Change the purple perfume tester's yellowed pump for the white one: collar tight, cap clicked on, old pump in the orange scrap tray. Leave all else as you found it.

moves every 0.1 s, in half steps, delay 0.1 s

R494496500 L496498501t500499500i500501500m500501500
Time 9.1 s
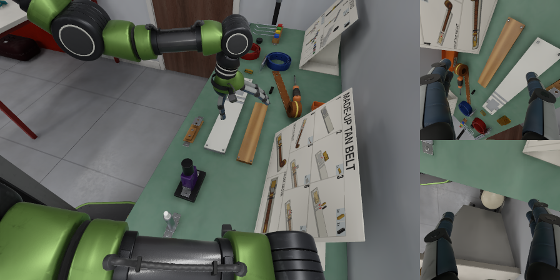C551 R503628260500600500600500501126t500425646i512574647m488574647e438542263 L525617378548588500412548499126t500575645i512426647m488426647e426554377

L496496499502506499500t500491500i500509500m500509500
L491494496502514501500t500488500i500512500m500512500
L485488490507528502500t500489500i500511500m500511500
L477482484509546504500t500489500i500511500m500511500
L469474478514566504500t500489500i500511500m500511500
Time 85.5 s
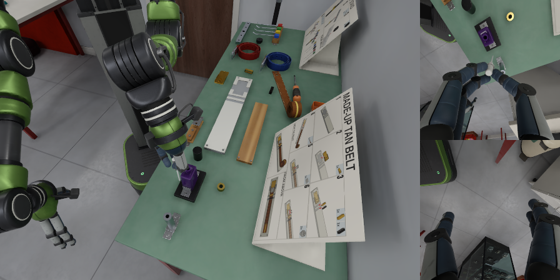C551 R396648304500600500532500405126t500425646i512574647m488574647e379562366 L477604322495600505561507421002t500510645i512488647m488495646e465579413

L515510546
hold
hold
hold
hold
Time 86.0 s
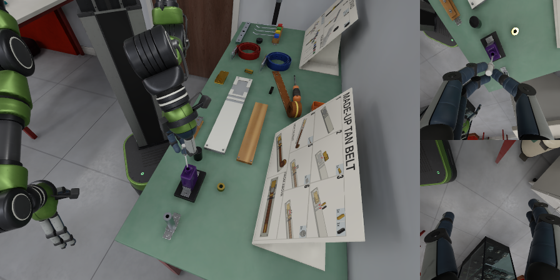C551 R396649304500600500532500405126t500425646i512574647m488574647e379562365 L480606331495600506561508421002t500510645i512488647m488495646e467584421

hold
L501500502
L501500502502500499500
L500502500
L500508500504500501500
L500518500504500501500
L500528500504500501500
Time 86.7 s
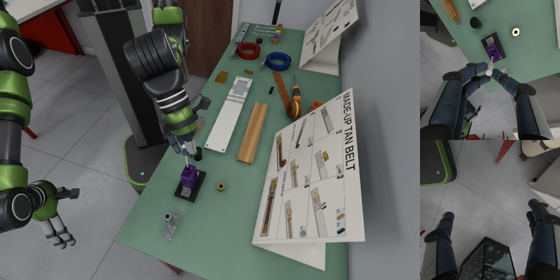C551 R396649304500600500532500405126t500425646i512574647m488574647e379562365 L480607331495600508561509421002t500510645i512488647m488495646e467584421

L501542502
L501554502
L501566502
L501568504
L501562504
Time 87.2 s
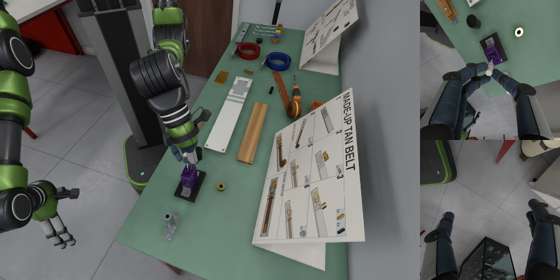C551 R396648304500600500532500405126t500425646i512574647m488574647e379562365 L480617331495599510560511421002t500510645i512488647m488495646e467585422

L501552502
L501544502
L499534502
L499522504
L499512502
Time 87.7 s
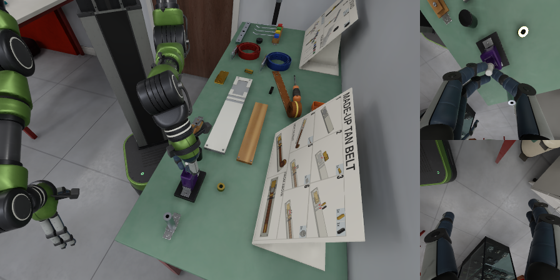C551 R396649304500600500532500405126t500425646i512574647m488574647e379562365 L480628331495599510561511421002t500510645i512488647m488495646e466586425

L501506502
L501504502t500498500i500503499
Lt500501500i500501500
Lt500502500i500498500m500498500
Lt500503500i500497500m500497500
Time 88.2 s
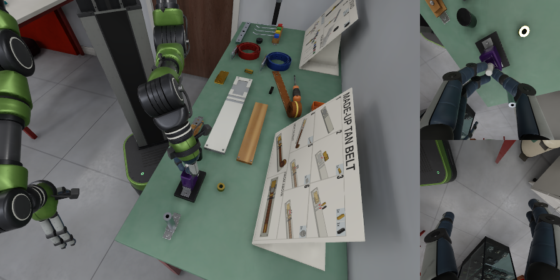C551 R396648304500600500532500405126t500425646i512574647m488574647e379562365 L480629331495599509561511421003t500511646i512487647m488495646e466586425

Lt500504500i500496500m500495500
Lt500508500i500493500m500489501
Li500495500m500489501
Li500497499
hold
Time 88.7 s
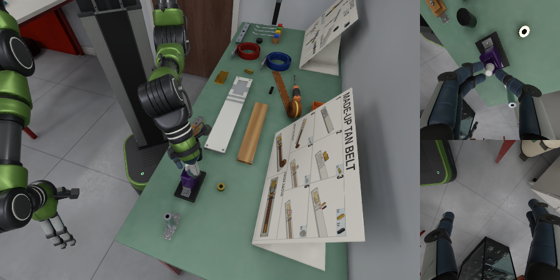C551 R396648304500600500532500405126t500425646i512574647m488574647e379562365 L480629331495599509561511421019t500519645i512481647m488484646e466586425

hold
hold
L500500500
hold
hold
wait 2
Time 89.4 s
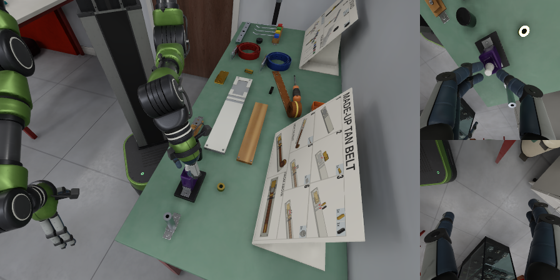C551 R396649304500600500532500405126t500425646i512574647m488574647e379562365 L480629330495599510561511421022t500520645i512480646m488481647e466586425

L499488504500494500500t500509500i500492500m500491500
L501474504499488498500t500510500i500491500m500490500
L505456503498476499500m500491500
L513448500498466499500
L531458499498456499500i500498500
L551476497499452498500
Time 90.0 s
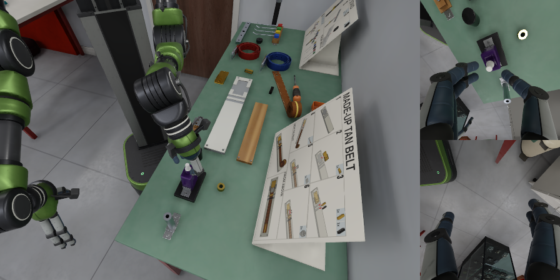C551 R396648304500600500532500405126t500425646i512574647m488574647e379562365 L481624331494600508569510428040t500530646i512472646m488472647e466586423

L572498496499450496500
L584514496499450496500
L591524496499448496500
L590528494497448497500
L576540496497448497500
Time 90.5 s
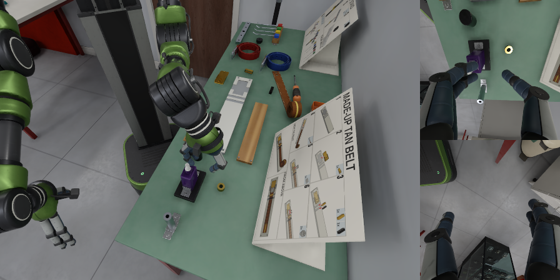C551 R396648304500600500532500405126t500425646i512574647m488574647e379562365 L494623329494600505589508456042t500530646i512471647m488471647e470582419

L560552497497450497500
L538570501499450496500
L520582503499450496500
L507588502497450497500
L501586504497454497500
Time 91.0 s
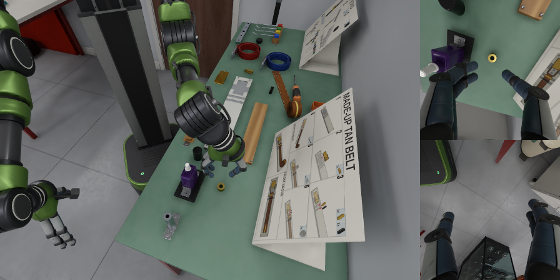C551 R396648304500600500532500405126t500425646i512574647m488574647e379562366 L506637329494600502600506493042t500530646i512471647m488471647e475578414

L499570502497462497500
L499552504499472496500
hold
L499512504
hold
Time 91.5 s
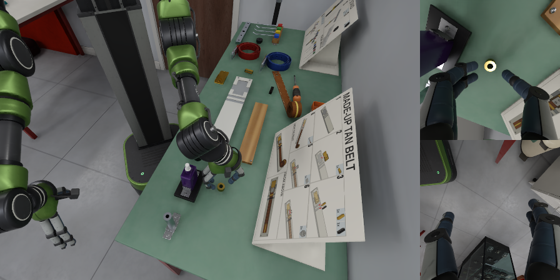C551 R396649304500600500532500405126t500425646i512574647m488574647e379562366 L506649329496600499599504515042t500530646i512471647m488471647e475575410

hold
hold
L501506502t500498500i500501500m500501500
L501512502t500495499i500503499m500504499
L501524502t500499500i500501500m500501500
L501530504t500496499i500504499m500504499
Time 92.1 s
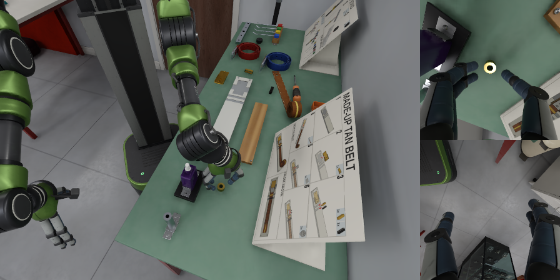C551 R396649304500600500532500405126t500425646i512574647m488574647e379562366 L506650329496600499599504515039t500528645i512472646m488472647e475574410

L499530504t500499500i500502500m500502500
L499524504t500497500i500501500
L499514504i500502501m500502501
Lt500490501i500510501m500510501
Lt500496500i500505500m500504500
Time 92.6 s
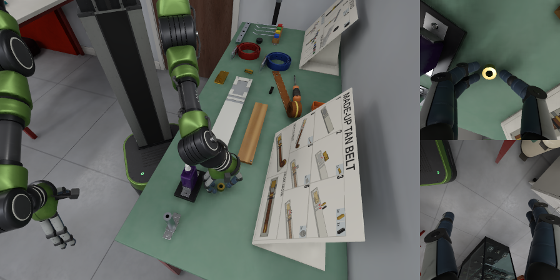C551 R396649304500600500532500405126t500425646i512574647m488574647e379562366 L506656329496600499599504515033t500525645i512474646m488475646e475573408

L499502502t500496499i500503499m500504499
L499502502t500491497i500506498m500507498
Lt500489497i500508498m500509498
hold
Lt500493498
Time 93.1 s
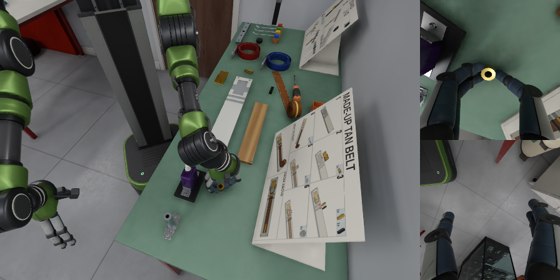C551 R396649304500600500532500405126t500425646i512574647m488574647e379562365 L506656329496600499599504515016t500516644i512482646m488483646e475572407

L499490504m500507498
L499478504500498500500
L501452504500496500500
L499420504500492500500
L491396505500490500500
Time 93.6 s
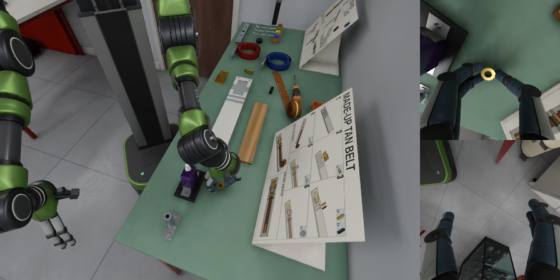C551 R396649304500600500532500405126t500425646i512574647m488574647e379562365 L506652328496600499599504517016t500516644i512482646m488483646e475574410

L477382507500488500500
L455384511501488502500
L433390513501488502500
L415398515501488502500
L404404515500488500500
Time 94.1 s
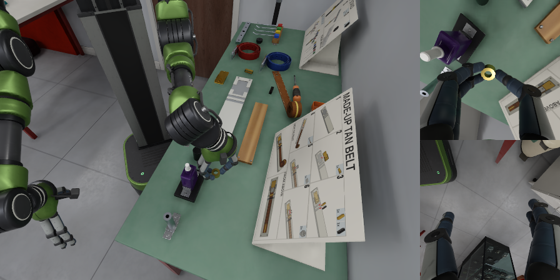C551 R396648304500600500532500405126t500425646i512574647m488574647e379562365 L501632329496600498597504524016t500516644i512482646m488483646e472577412

L407424517502488499500
L419454515502488499500
L441492511502490501500
L465528508501492502500
L483544505
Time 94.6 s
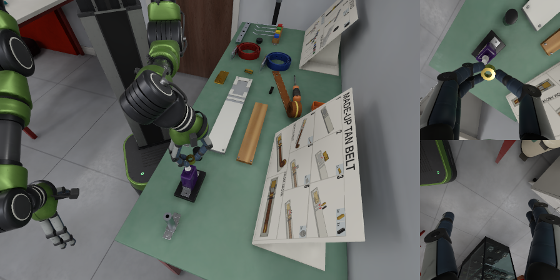C551 R396648304500600500532500405126t500425646i512574647m488574647e379562365 L484619332497600498595504532016t500516644i512482646m488483646e465578413

L493540504
L499526502
hold
hold
hold
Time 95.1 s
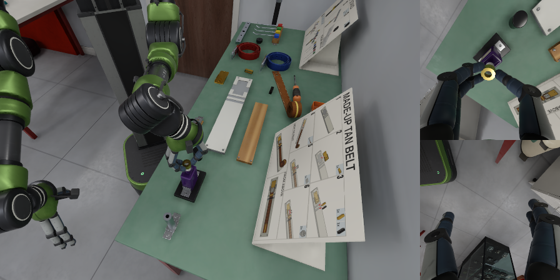C551 R396648304500600500532500405126t500425646i512574647m488574647e379562365 L482625332496600498594504533016t500516644i512482646m488483646e465579413

hold
L501502502
L501506502
L501510502
L501514502
L501514504
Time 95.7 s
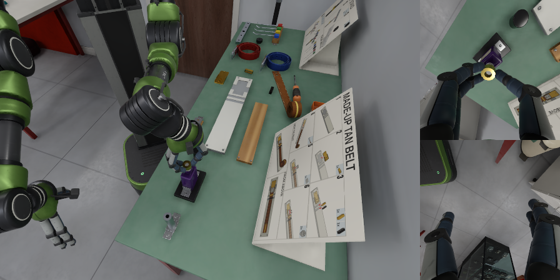C551 R396649304500600500532500405126t500425646i512574647m488574647e379562365 L482627332496600498594504533016t500516644i512482646m488483646e465579413

L501514504
L501514504
L501512504
L501512502500510500500
L501510502500530500500
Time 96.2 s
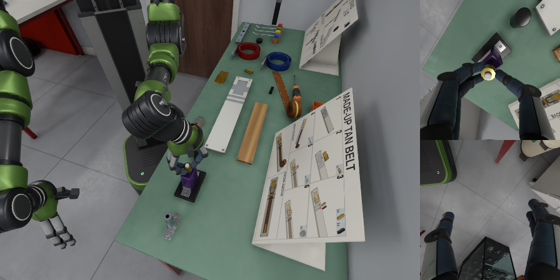C551 R396648304500600500532500405126t500425646i512574647m488574647e379562365 L482630332496600498594504533016t500516644i512482646m488483646e465579414

L500510500500550500500
L498508501500562500500
L498504501500566500500
L498500501498568501500
L498500501498568501500
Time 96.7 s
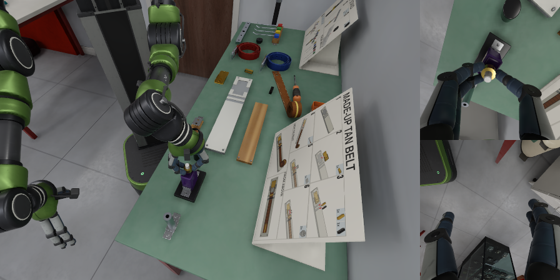C551 R396648304500600500532500405126t500425646i512574647m488574647e379562365 L482632332495600500600505503016t500516644i512483646m488484646e464582418

L499502502498568499500
L499502502499568498500
L499504502499568498500
L499504502500568500500
L501504502500568500500
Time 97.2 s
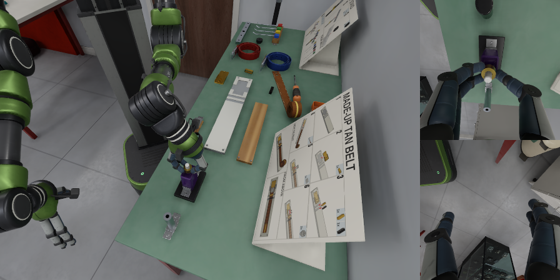C551 R396648304500600500532500405126t500425646i512574647m488574647e379562365 L482632332496600502590504457016t500516644i512483646m488484646e465586424

L501504502500568500500
L500504500500568500500
L498504501498568501500
L499504502498568501500
L499504502498556501500
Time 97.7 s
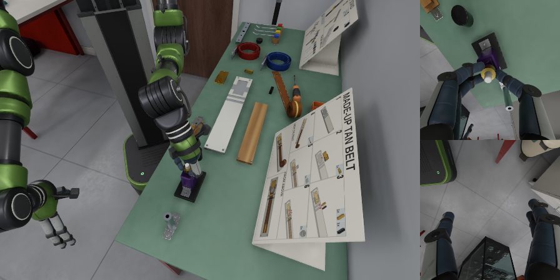C551 R396648304500600500532500405126t500425646i512574647m488574647e379562365 L481632331498600504557504418016t500516644i512483646m488484646e466589430

L499504502500536500500
hold
hold
hold
hold
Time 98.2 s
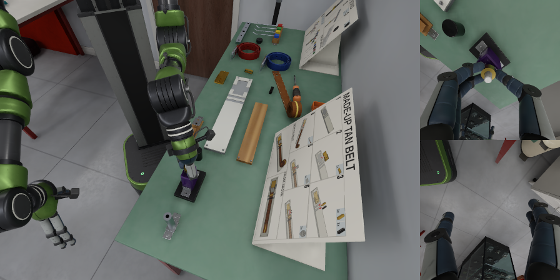C551 R396648304500600500532500405126t500425646i512574647m488574647e379562365 L481632331499600504538504408016t500516644i512483646m488484646e467590431

L501498502500500500500
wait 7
Lm500505498
L501502502500504500500t500497499i500503499m500502499
L499504502t500501500i500499500m500500501
L499506502t500502500i500498500m500499500
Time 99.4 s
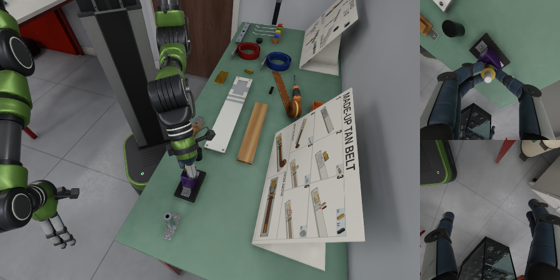C551 R396648304500600500532500405126t500425646i512574647m488574647e379562365 L481632331499600504537504407016t500516644i512482646m488483646e467590431

L499504504500490500500t500503500i500497500m500497500
L501502504501452502500t500503500i500497500m500497500
L501498504501410502500m500497500
L501496504500378500500i500499500
L501494504499364498500t500502500m500498500
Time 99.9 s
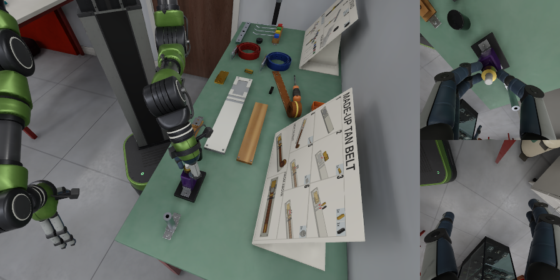C551 R396648304500600500532500405126t500425646i512574647m488574647e379562365 L481633332496600504562505422024t500520645i512478646m488480646e466589430

L503494503499358496500t500501500
L503494503499356496500
L503494503499356498500
L503494503499364498500t500498501i500504500m500504500
L503494503501398498500t500497501m500505500
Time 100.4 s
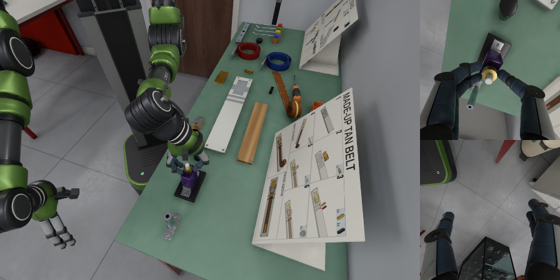C551 R396648304500600500532500405126t500425646i512574647m488574647e379562365 L481632332495600499600505508026t500522645i512478646m488479646e464583419

L503496503501438498500t500497501i500504500
L501498504502476499500t500496500i500504500m500504500
L501498504500502500500t500497499i500502500m500502500
L501498502500548500500t500491497i500507498m500507498
L501498502500590500500t500485493i500512495m500512495
